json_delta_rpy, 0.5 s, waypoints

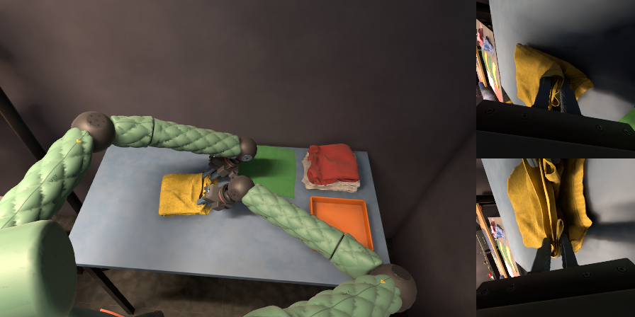R 642 -97 45, 11 70 -71, 12 -72 -69, 17. L 762 -93 42, -14 69 -71, 2 -72 -70, 17. Base. Camera 10 -309 1097, 63 8 -77, 11 -99 -1

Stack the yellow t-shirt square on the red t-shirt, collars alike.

{"right": {"position": {"x": 0.7, "y": -40.5, "z": 14.5}, "rotation": {"roll": -4.3, "pitch": -0.1, "yaw": -0.3}, "grip": 0.23}, "left": {"position": {"x": 0.1, "y": -41.0, "z": 15.0}, "rotation": {"roll": -4.2, "pitch": 0.0, "yaw": 0.5}, "grip": 0.24}}
